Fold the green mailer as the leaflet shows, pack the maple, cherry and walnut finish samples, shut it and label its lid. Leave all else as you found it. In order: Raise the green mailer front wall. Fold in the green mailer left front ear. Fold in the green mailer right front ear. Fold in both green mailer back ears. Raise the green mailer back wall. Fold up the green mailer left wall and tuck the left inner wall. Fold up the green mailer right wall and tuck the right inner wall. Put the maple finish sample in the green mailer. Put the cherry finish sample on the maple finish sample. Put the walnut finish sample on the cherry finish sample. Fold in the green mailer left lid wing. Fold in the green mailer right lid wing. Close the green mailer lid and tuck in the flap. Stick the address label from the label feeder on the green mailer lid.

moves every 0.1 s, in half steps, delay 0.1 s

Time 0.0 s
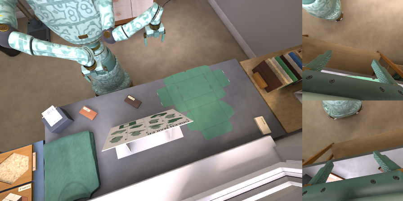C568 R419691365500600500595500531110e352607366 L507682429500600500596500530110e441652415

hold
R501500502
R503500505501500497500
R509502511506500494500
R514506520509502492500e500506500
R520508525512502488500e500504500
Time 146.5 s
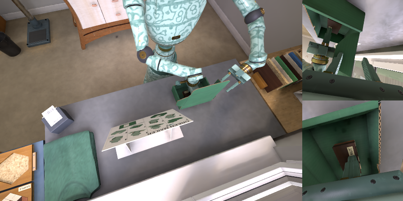C568 R567710352514599503471501596000e493651378 L605679341428553455553500415053e652640437

L456502479500532500497
L459502476501516498500
L469502472502504499482
L477502481
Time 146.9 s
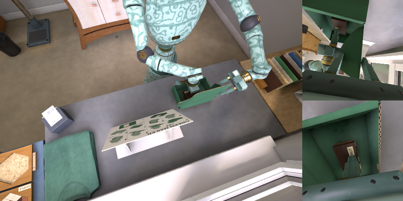C568 R567710352514599503471501596000e493651378 L597678337418552475529499404050e641638422

L484502489501498498490
L491502495500498500468
L497502497500500500500
hold
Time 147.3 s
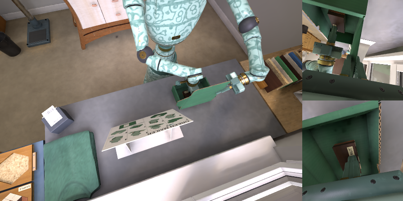C568 R567710351514599503471501596000e493651378 L594678334419553476528500404008e638638419

hold
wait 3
L499502496500496500512
hold
hold
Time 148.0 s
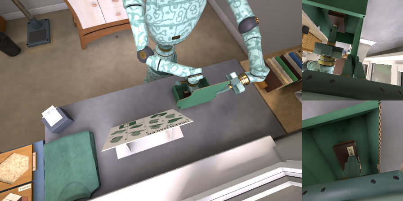C568 R567710351514599503471501596000e493651378 L594678334418553476527500404016e638638419

hold
L500504500500498500540
L500504508500498500540
L498502514502500501521
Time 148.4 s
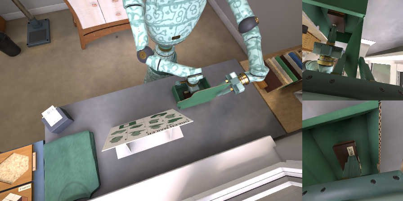C568 R567710351514599503471501596000e493651378 L594678335419553475529499404049e639638420

L497500516
L497500518500500500500
L497500518
L504500516
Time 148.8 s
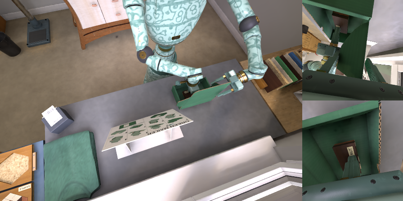C568 R567710351514599503471501596000e493651378 L593678338419553475529500404071e642640424

L525502516
L547502518e525490520
L567500522
R495516503 L572500532501500498460
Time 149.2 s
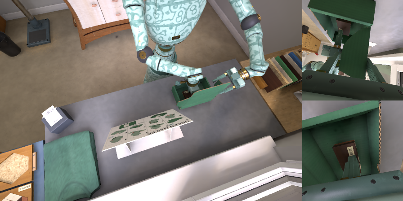C568 R567710351514599503471501596000e493651378 L598678343419553475529500404070e646639428

R495494503 L552504557503500490460
R495468503 L526504581506500479460
R498436501 L499504602510502465466
R492422498499504498536 L473508605515502455500
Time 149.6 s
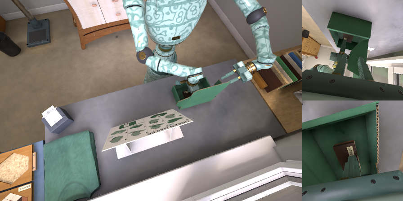C568 R567708352514599504471500596000e492650377 L609679352422558476530500405030e656637440

R473430486497516489500 L443520573517502449500
R455444474495528476500 L420528533518500447500
R439460466494538469500 L403534497517500451500
R433470459491544466500 L401536475513500454500
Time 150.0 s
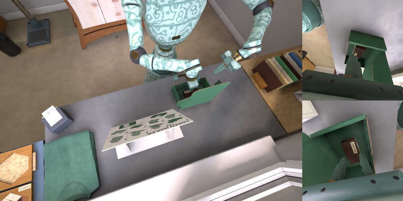C568 R562692349523597499483505598036e481648374 L599683371451586485529500404000e660630442

R433474459490544464500 L408538467512500458500
R433474459492544462500e405524547 L419542464511500464500
R431474457492546464500 L444550456505500474500
R429472456490546464500 L470556454501500488500
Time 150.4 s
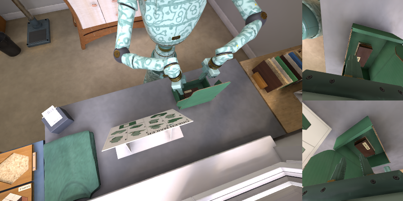C568 R547685340545587482519511598036e459652381 L579692363481598495529501404000e641631417

R429472458490544464500 L487554459501500496500
R429472456490544464500 L495548467
R435474452488546463500 L499538481
R447480447489544466500 L502528492
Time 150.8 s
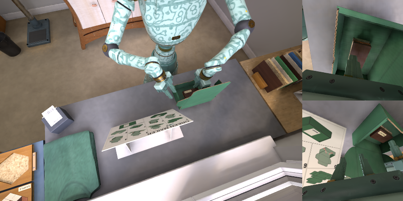C568 R532679330557571458553507584036e442654392 L574704354487599497529501404000e628636410

R481494436489538474500 L502526499
R514508429488532484500 L502524501
R527514437492524491500 L502518501
R526512455493516494500 L502516501
